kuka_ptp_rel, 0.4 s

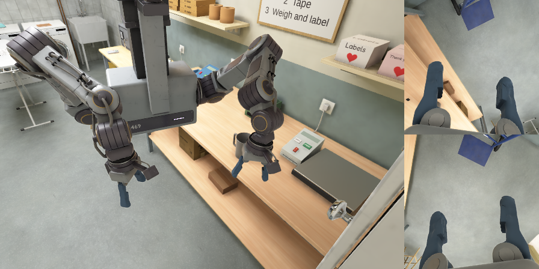R joints 157 15 35 113 34 -44 127, 366 -136 1332, 8 7 -99, 82 -57 2, 72. L joints 143 24 42 95 55 -45 133, 424 181 1332, 5 -13 -99, -41 -91 10, 72. Torso joints 740. Base. Camera 793 -121 1820, -73 30 -61, 36 93 2

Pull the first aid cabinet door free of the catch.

R: PTP_REL {A1 -0.03, A2 -0.04, A3 -0.03, A4 -0.14, A5 0.01, A6 -0.04, A7 -0.07}
L: PTP_REL {A1 -0.03, A2 -0.08, A3 -0.03, A4 -0.17, A5 -0.01, A6 -0.06, A7 -0.07}
SET_base({forward 3.7, left 1.9, turn_left -0.10})
